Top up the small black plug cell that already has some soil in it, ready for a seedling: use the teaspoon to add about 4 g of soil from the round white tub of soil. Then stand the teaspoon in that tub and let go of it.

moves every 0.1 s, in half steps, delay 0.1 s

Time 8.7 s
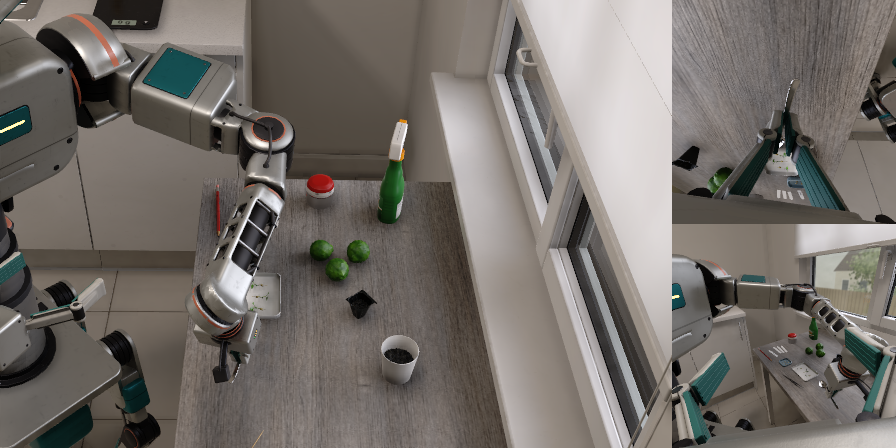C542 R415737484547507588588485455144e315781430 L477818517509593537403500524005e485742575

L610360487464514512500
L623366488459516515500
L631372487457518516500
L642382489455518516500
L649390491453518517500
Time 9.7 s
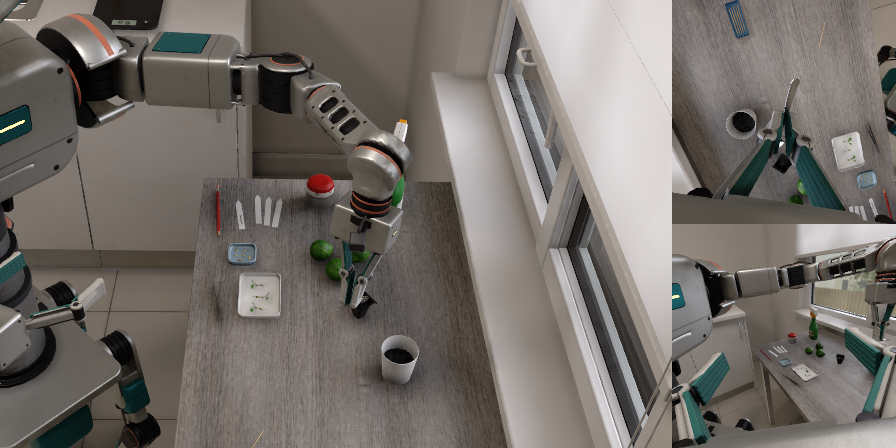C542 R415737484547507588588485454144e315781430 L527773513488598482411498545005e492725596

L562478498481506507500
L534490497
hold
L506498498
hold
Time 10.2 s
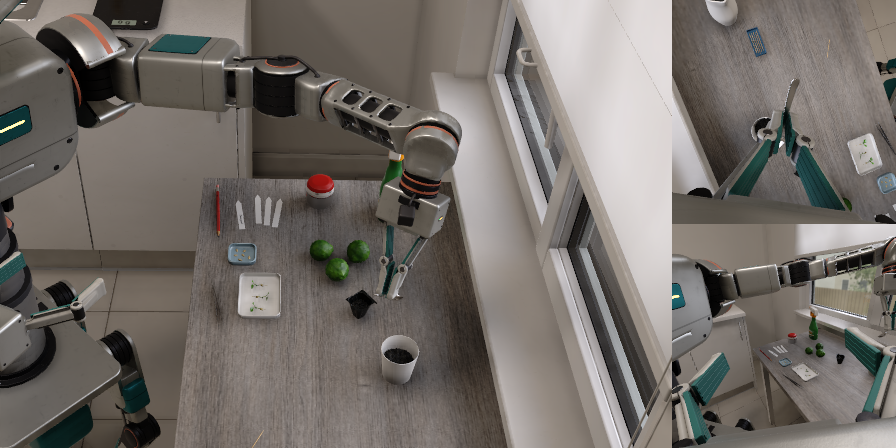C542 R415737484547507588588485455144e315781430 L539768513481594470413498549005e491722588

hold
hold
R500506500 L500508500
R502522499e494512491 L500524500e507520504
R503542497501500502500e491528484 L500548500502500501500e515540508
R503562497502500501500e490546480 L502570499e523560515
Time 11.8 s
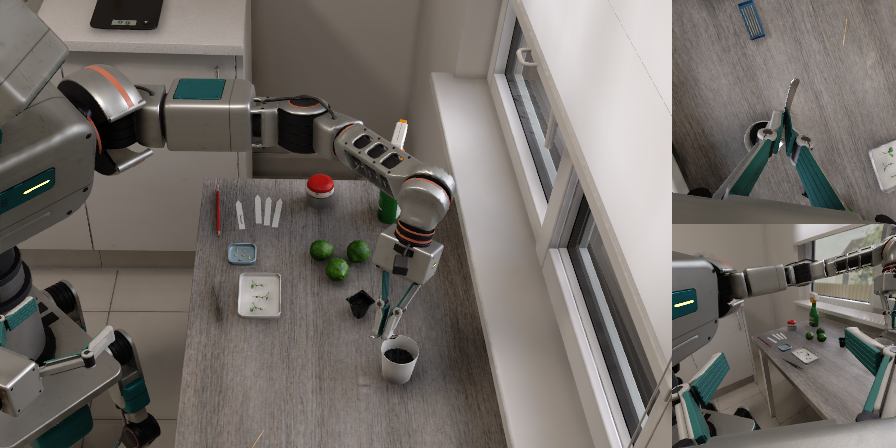C542 R415762483547507588588486454144e314803422 L540794513481594471413498550005e501747596

R497498503e506506490
hold
hold
L499508498
hold
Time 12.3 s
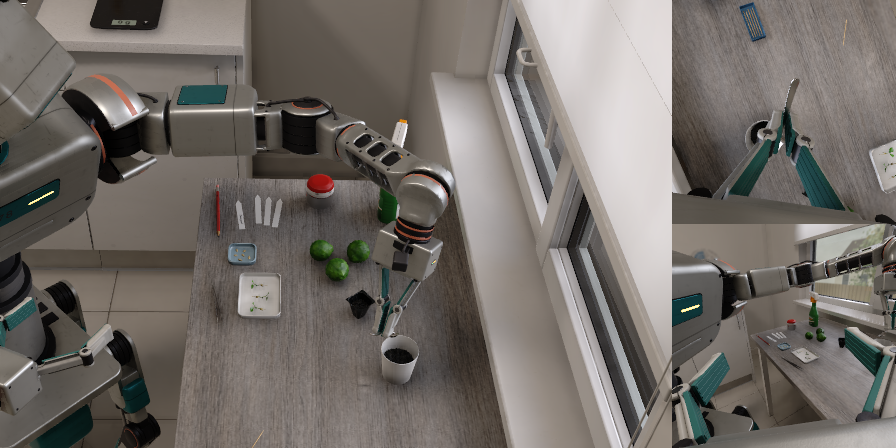C542 R415762484547507588588485454144e315805419 L540793513482594471413499550005e503750598

hold
L503502497499504502500
L512504492500508508500
L520512490498514517500
L526518489496516522500
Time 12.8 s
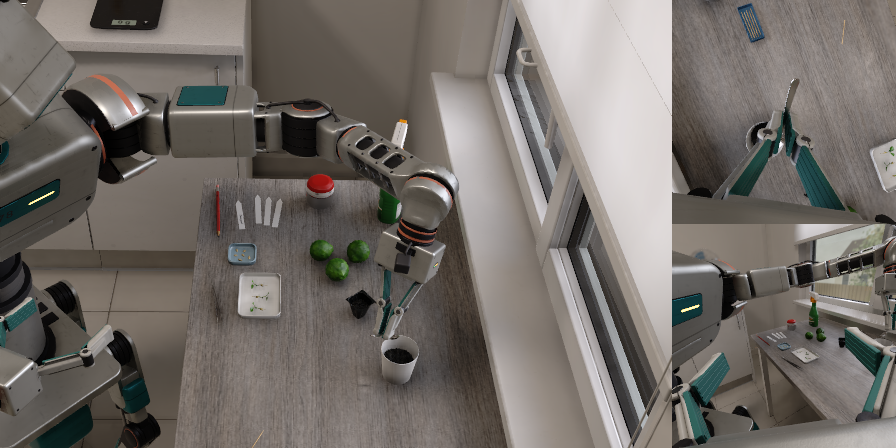C542 R415762484547507588588485454144e315806419 L541793512479593471415497552005e503750597

L528526490494518522500
L522538496489512520500
L515550500487506514500
L509558504488502509500
L505558505489500507500
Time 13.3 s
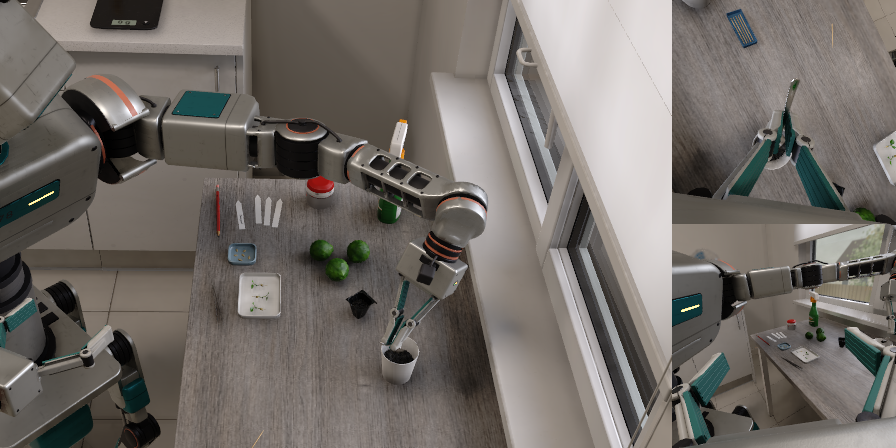C542 R415762484547507588588485454144e315806419 L545799511464588468421489560005e501750582

L506554507493500504500
L507548511495500503500
L510542516494500502500
L512538520
L510530516505500497500
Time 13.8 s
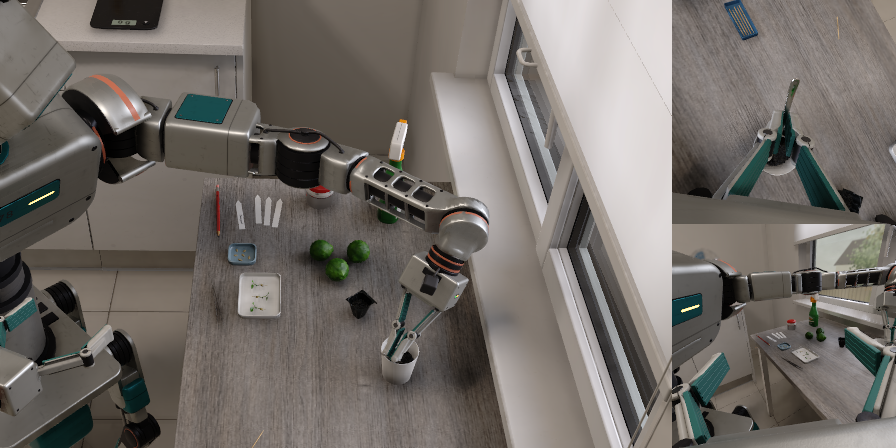C542 R415762484547507588588485454144e315806419 L546809513461585464421489560005e501756583

L506520509516500490500
L499508498527502484500
L493496489534506480500
L490490486538508479500
L488484485538510479500
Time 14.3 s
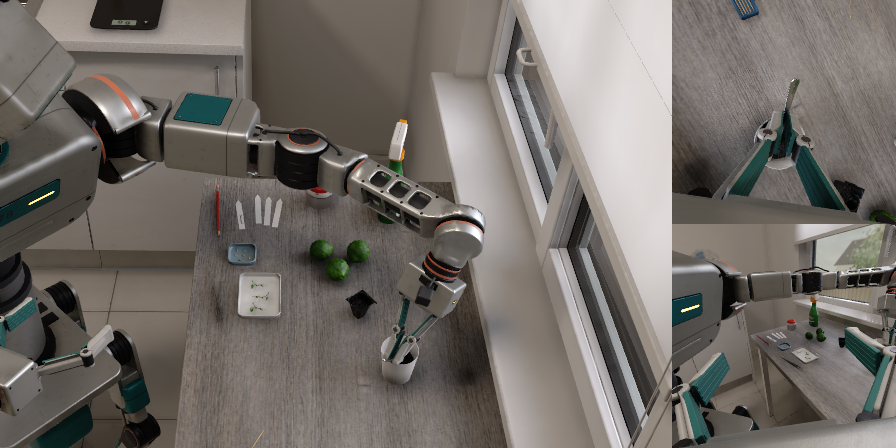C542 R415762484547507588588485454144e315806419 L547812514467591476421488560005e501756581

L488482485536510480500
L488478487535510478500
L488478485537510477500
L486480485539510477500
L483482482541510474500
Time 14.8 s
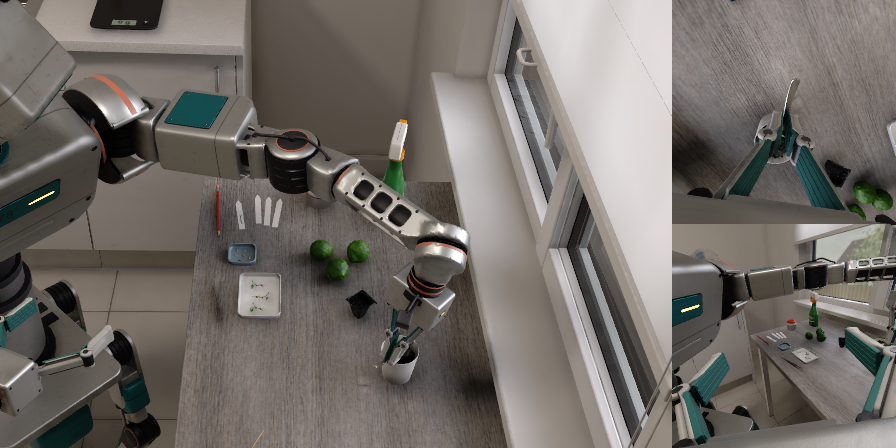C542 R415762484547507588588485454144e315806419 L544808511480598501423484562005e497749570

L480484480541510474500
L476482482539508475500
L474480486534508479500
L467482509524506483500
L459490534514506490500
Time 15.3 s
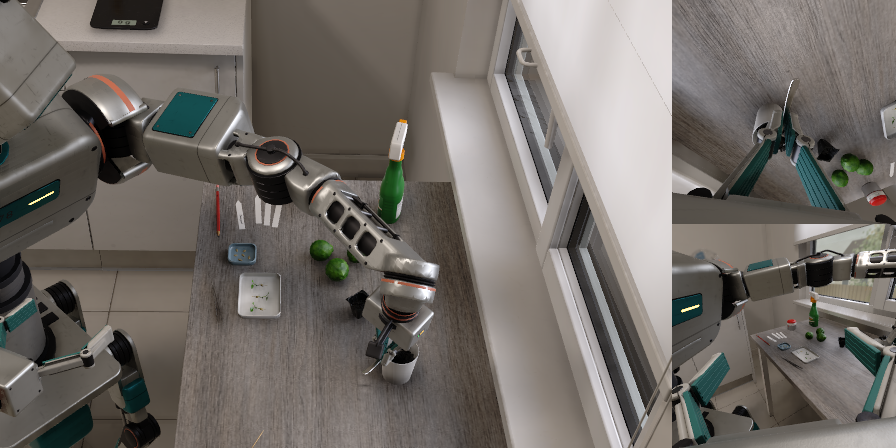C542 R415762484547507588588485454144e315806419 L540805507496596526424480562005e491744557

L452496561507504496500
L442498578
L434500586501504502500
L431504591501504502500
L432512593502504501500
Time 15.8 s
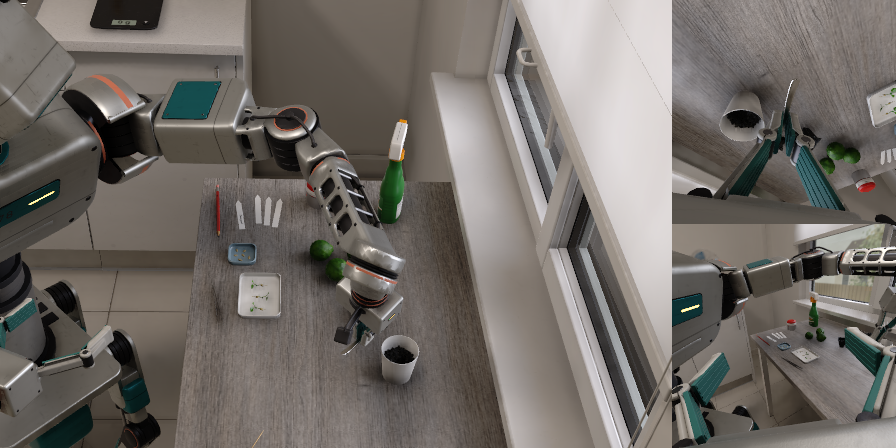C542 R415762484547507588588485454144e315806419 L530804519502595531425481563005e498740575

L435520588
L442526578503502503500
L453526564502502501500
L465522547502502501500
L475516532
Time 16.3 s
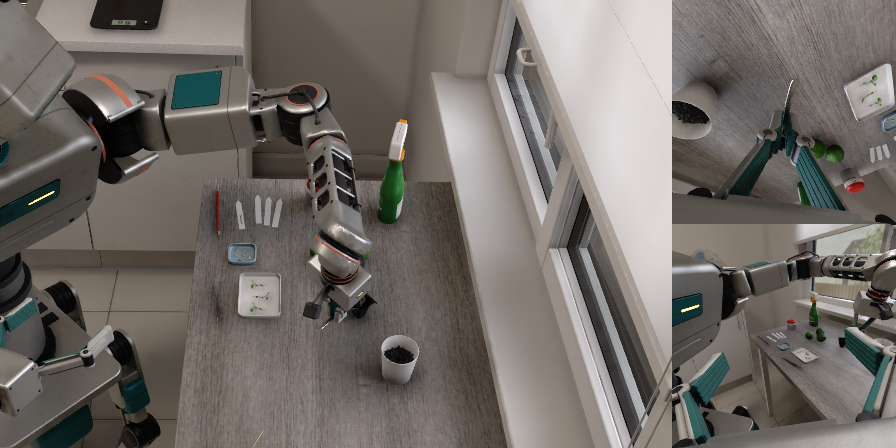C542 R415762484547507588588485454144e315806419 L519808534503595532426481565005e502741595

hold
L492504510
hold
hold
L500500500
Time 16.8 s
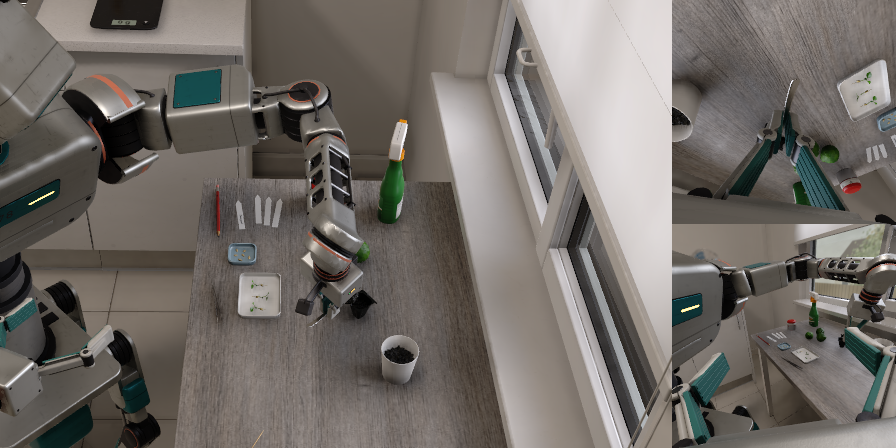C542 R415762484547507588588485454144e315806419 L516809538503595532427480565005e502742600

hold
hold
L505502503497500503500
L511504509492500508500
L519502518484500517500
L525500522473500524500
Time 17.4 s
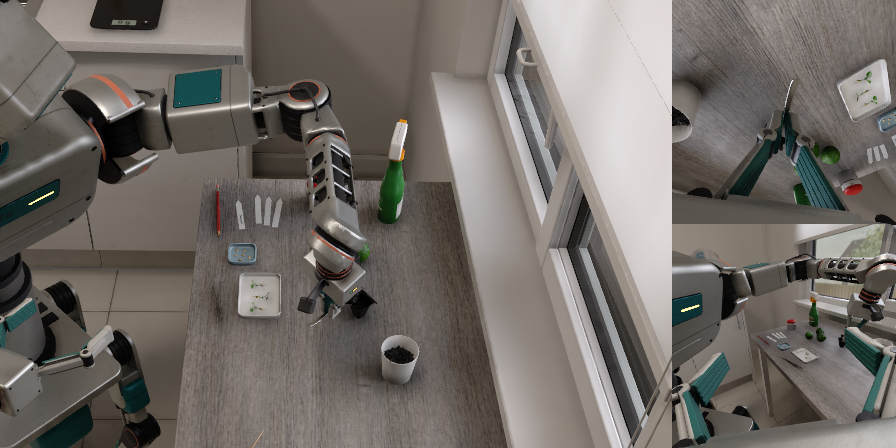C542 R415762484547507588588485454144e315806419 L517810538500595530427479565005e502742601

L523494523467500530500
L521490523461500533500
L518484520460500536500
L517480518460500536500
L517478516460500536500
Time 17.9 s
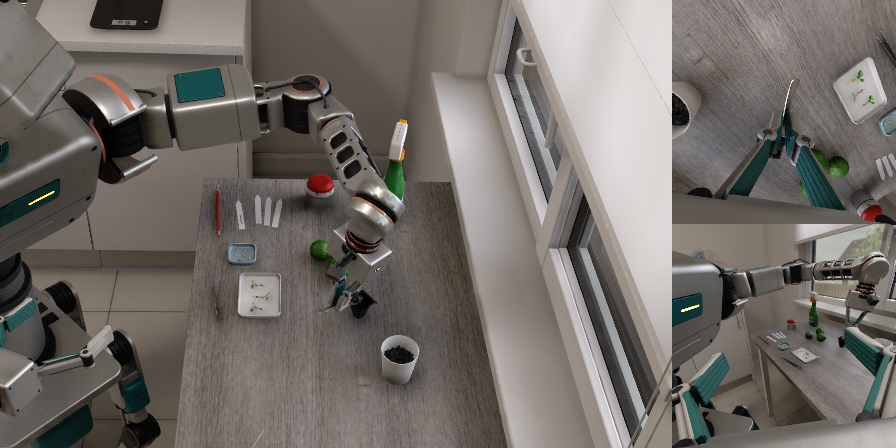C542 R415762484547507588588485454144e315806419 L521808542480598509432480570005e502747613

L515478517460502536500
L517478516460500536500
L517480518460500536500
L517480518460500536500
L518482522460500536500
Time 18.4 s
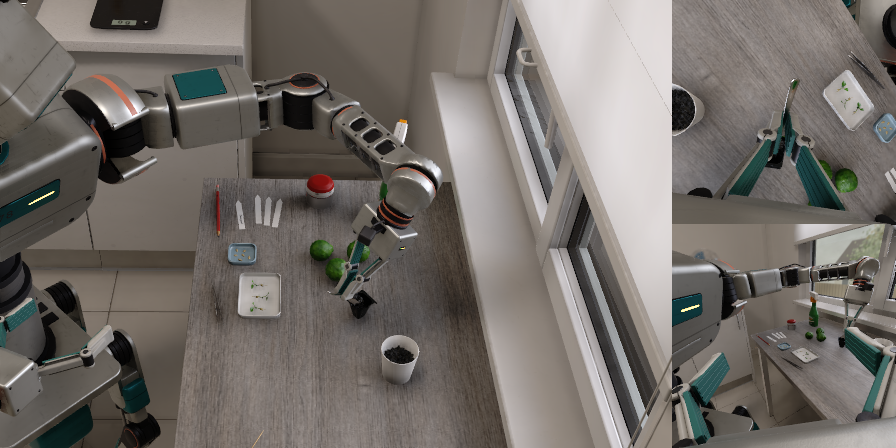C542 R415762484547507588588485454144e315806419 L524804546457589484436483575005e501752622

L520482521460500536500
L521484523462500535500
L520488521469500529500
L515490517475500521500
L509494510485500512500
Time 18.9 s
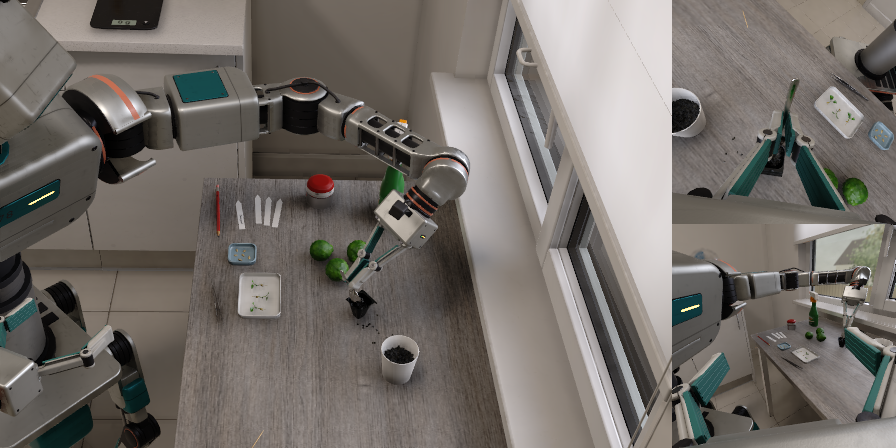C542 R415762484547507588588485454144e315806419 L528801550439570464440489579005e500756624

hold
L502494499498500501500
L499488496503500497500
L498472486512500491500
L500454471521500484500
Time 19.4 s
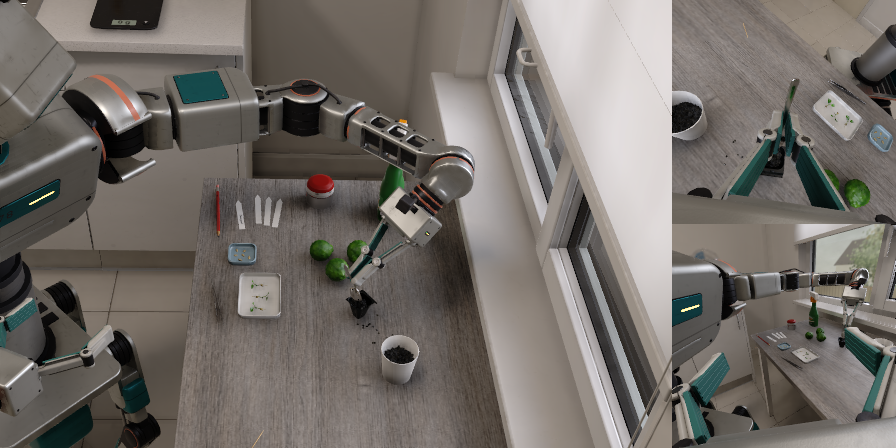C542 R415762484547507588588485454144e315806419 L529800551437567461440490579005e500757624

L510448445523496479500
L522452421523490477500
L536462401521484480500
L545472390518480481500
L547484384516478481500
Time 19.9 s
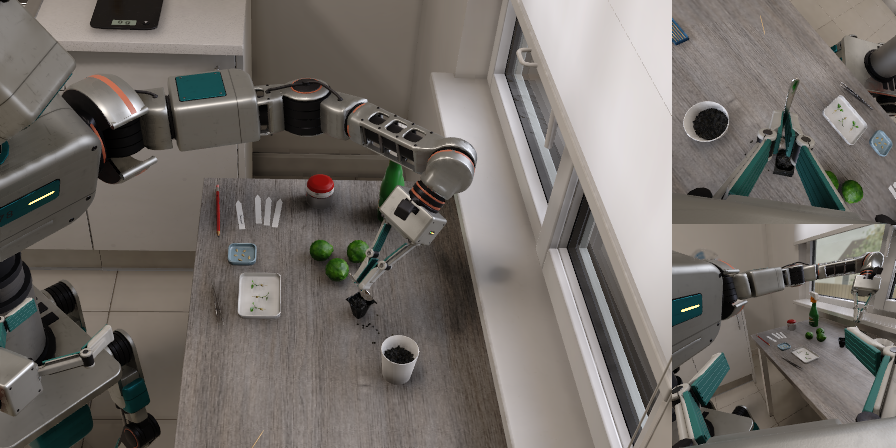C542 R415762484547507588588485454144e315806419 L532791538448579469435487574005e502750615

L549496381516478481500
L548510386514478482500
L546520394514480484500
L539524415511484487500
L529522438509488489500
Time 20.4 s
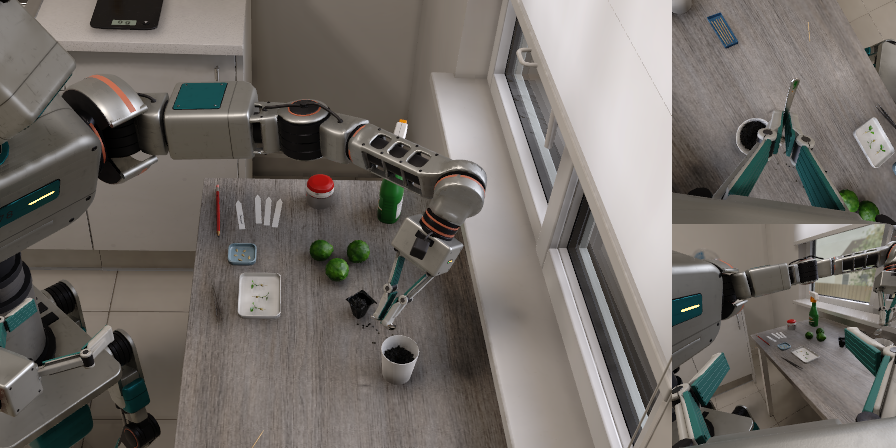C542 R415762484547507588588485454144e315806419 L541791517461587471424487564005e502746590

L519516462
hold
hold
hold
hold
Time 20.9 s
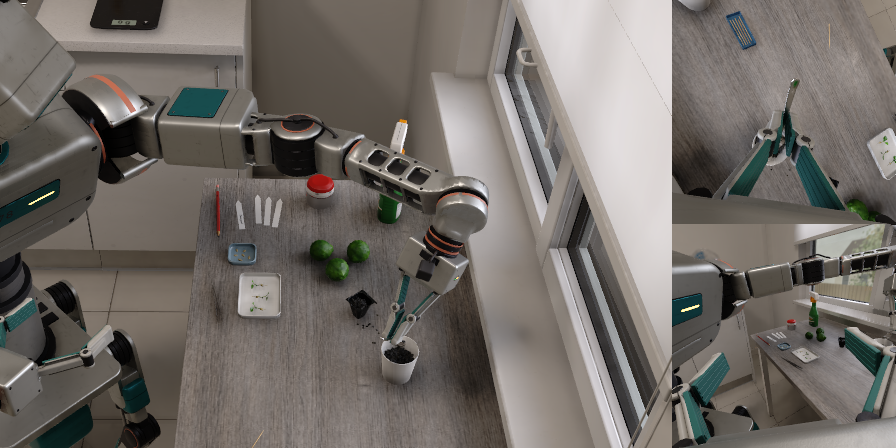C542 R415762484547507588588485454144e315806419 L544794510465590473421488560005e499745578

L500502500
hold
hold
L501504502496498501500
L503508503492496500500
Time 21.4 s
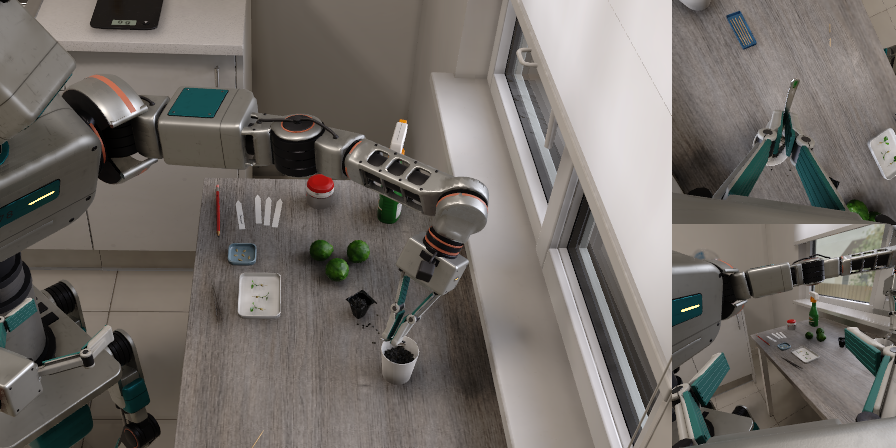C542 R415762484547507588588485454144e315806419 L544794510465590472421488560005e499746578

L505516509482490503500
L506524513472484505500
L507530517466478505500
L507530517462476506500
L503528512462474506500
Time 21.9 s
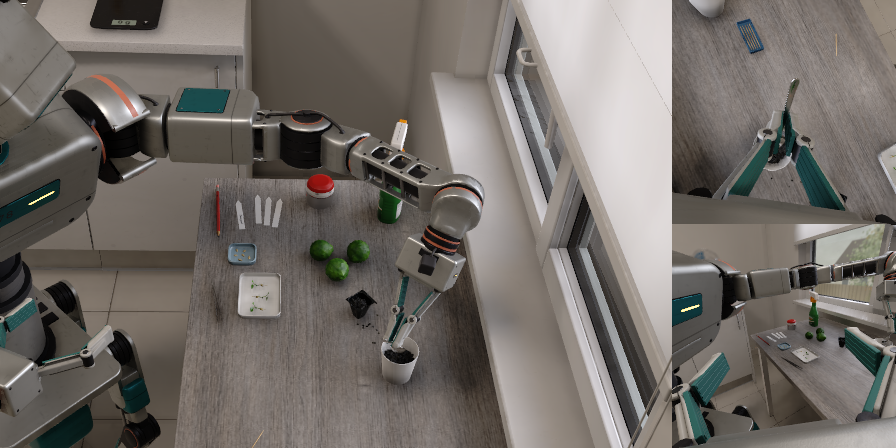C542 R415762484547507588588485454144e315806419 L545798512467584458416494554005e502752591

L500528506463474508500
L499532504471480506500
L502536508479488506500
L505536509487494506500
L507538511
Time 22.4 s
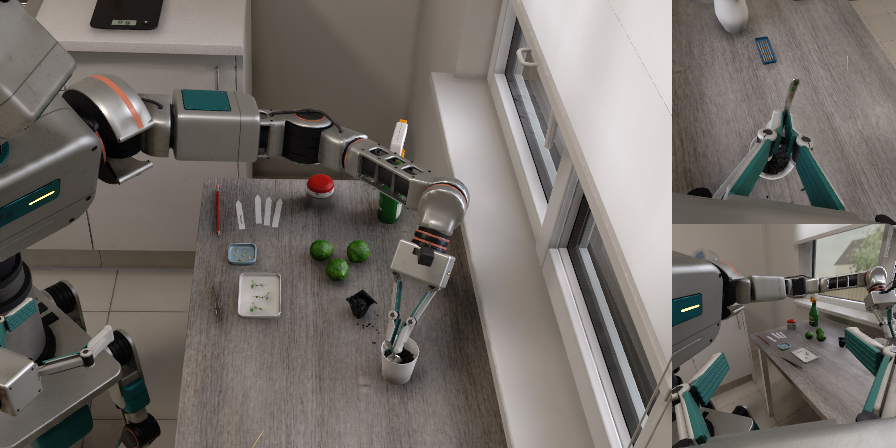C542 R415762484547507588588485454144e315806419 L545805513471573438410500543005e503764610

L506532509
L503524505500500500500
hold
L501508502
hold
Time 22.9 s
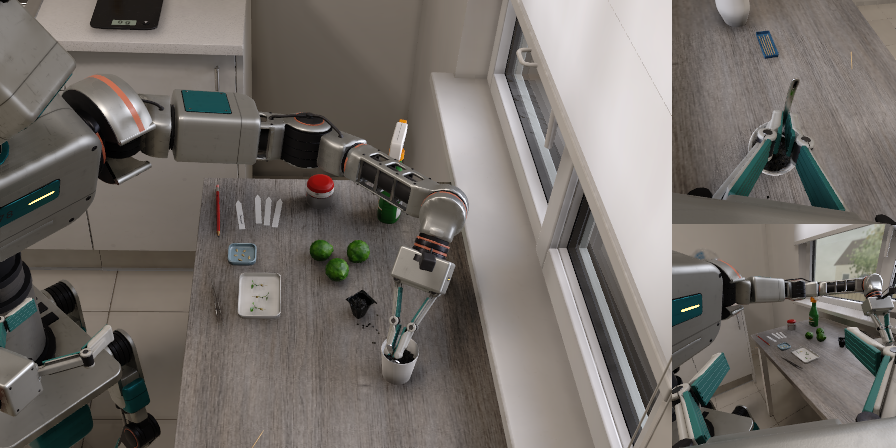C542 R415762484547507588588485454144e315806419 L546810515470571437410500543005e502768611

hold
hold
hold
hold
hold
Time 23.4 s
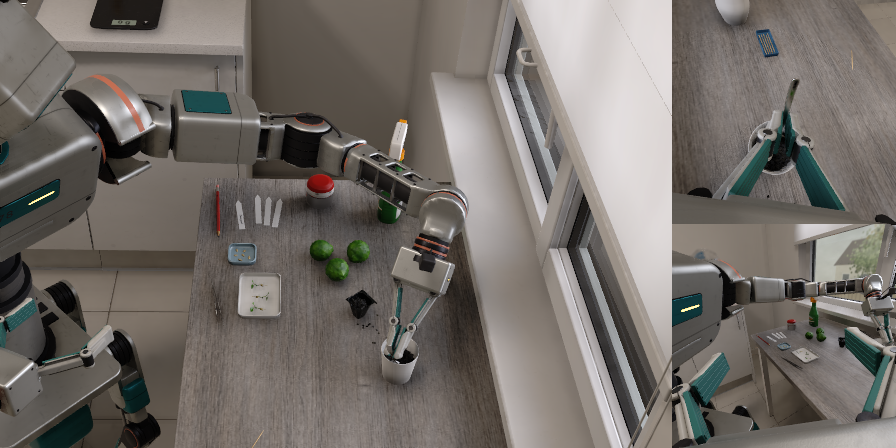C542 R415762484547507588588485454144e315806419 L546810515470571437410500543005e502768611

hold
hold
L499500498500500500520
hold
hold
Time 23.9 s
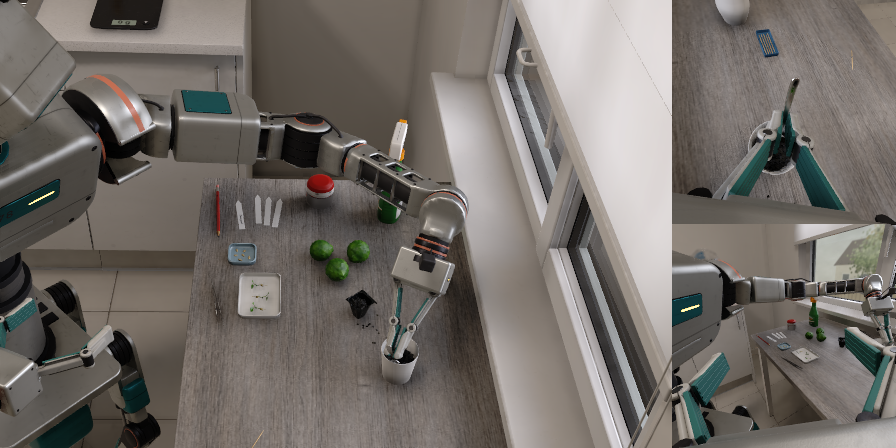C542 R415762484547507588588485454144e315806419 L546810515470572437410500543011e502768611

L500500500
L501496504
L504490507
L509476516
L513460525
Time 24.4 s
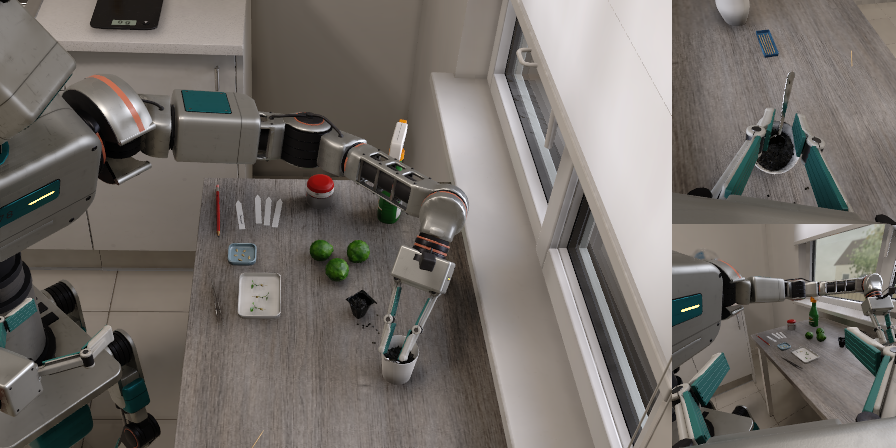C542 R415762484547507588588485454144e315806419 L547809515470571437410500543026e502768611

L517446539
L518432553
L519424571
L516420591
L512424607
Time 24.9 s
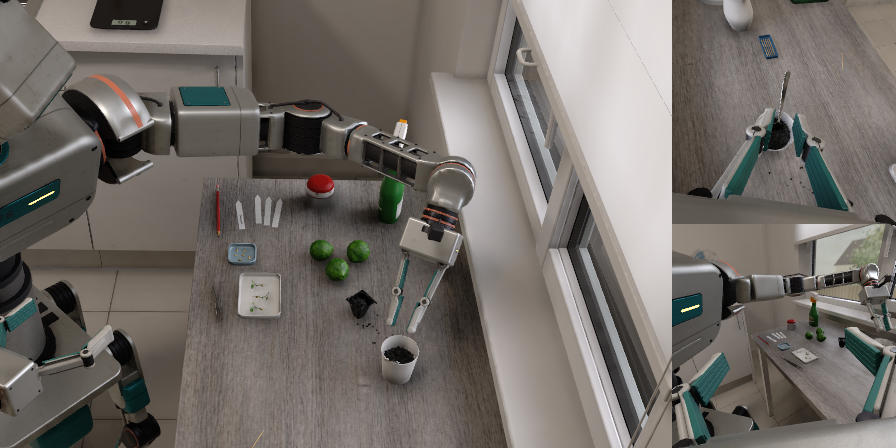C542 R415762484547507588588485454144e315806419 L550798525470571437410500543026e502762615

L508432614
L503446605
L500460585
L499474558
L499486534
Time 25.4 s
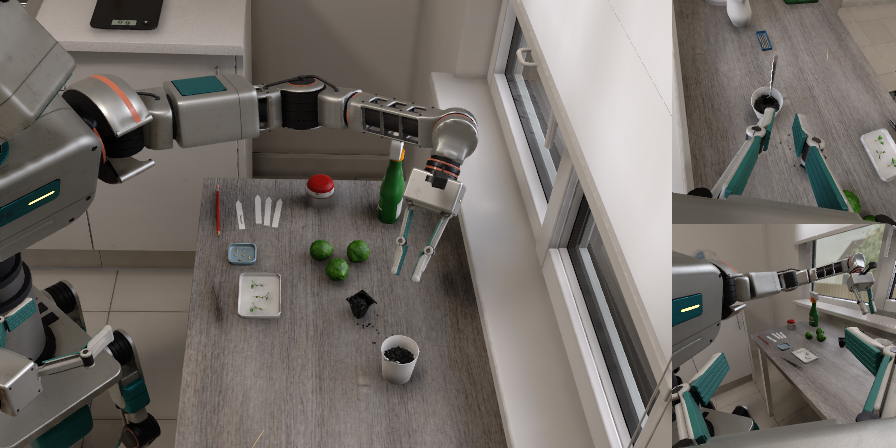C542 R415762484547507588588485454144e315806419 L551786544471571436410501543026e500757627

hold
hold
hold
hold
hold
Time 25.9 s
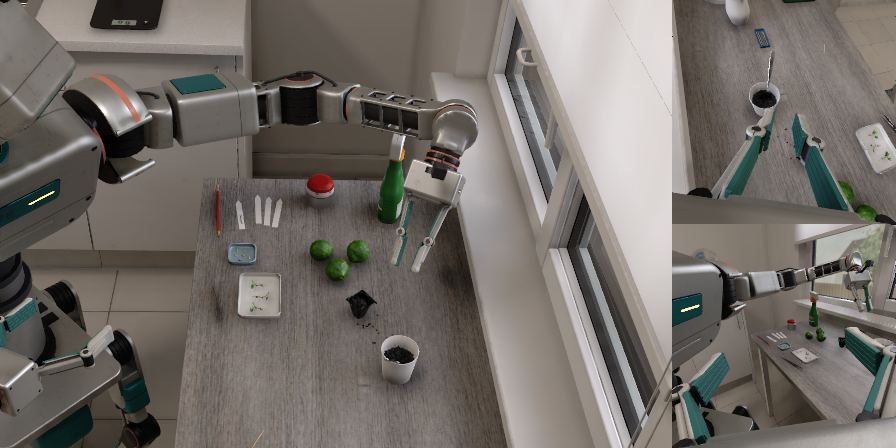C542 R415762484547507588588485454144e315806419 L551785547470572437410500543026e499756630

hold
hold
hold
hold
hold
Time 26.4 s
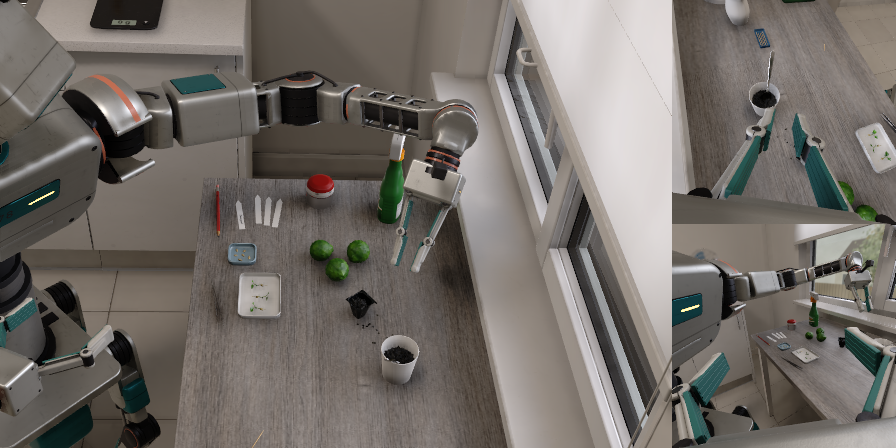C542 R415762484547507588588485454144e315806419 L551785547470572437410500543026e499756630

hold
hold
hold
hold
hold
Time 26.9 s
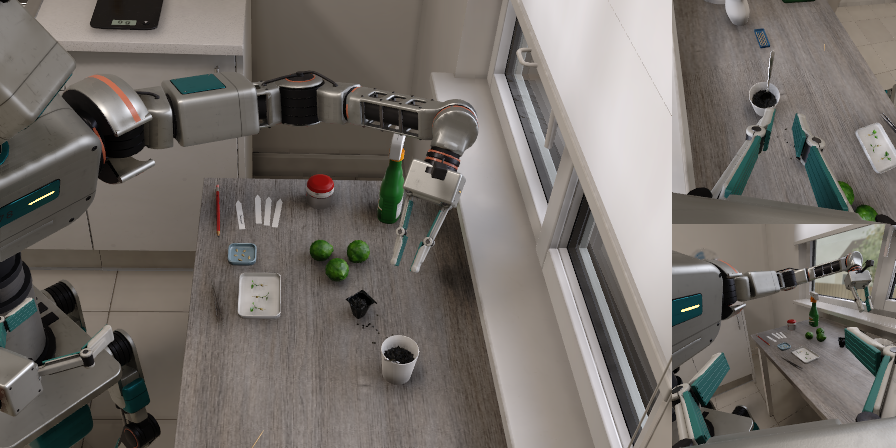C542 R415762484547507588588485454144e315806419 L551785547470572437410500543026e499756630

done
